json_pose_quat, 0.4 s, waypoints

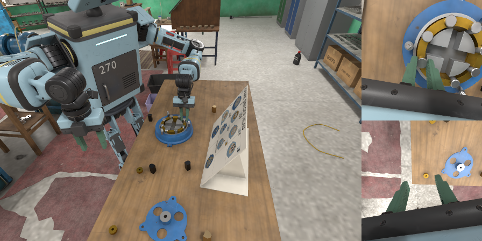R 460 -376 315, 0 0 -100, 70 71 0, 51. L 400 129 73, 11 -20 -97, -87 -50 0, 19. Base. Camera 971 -531 745, -53 58 -62, 77 63 -6
{"right": {"position": [0.460, -0.376, 0.315], "rotation": [0.001, -0.381, -0.925, 0.002], "gripper": 0.051}, "left": {"position": [0.400, 0.129, 0.073], "rotation": [0.059, 0.861, -0.496, 0.098], "gripper": 0.019}, "base": [0.000, 0.000, 0.000]}

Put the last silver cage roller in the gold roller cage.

{"left": {"position": [0.400, 0.129, 0.068], "gripper": 0.034}}
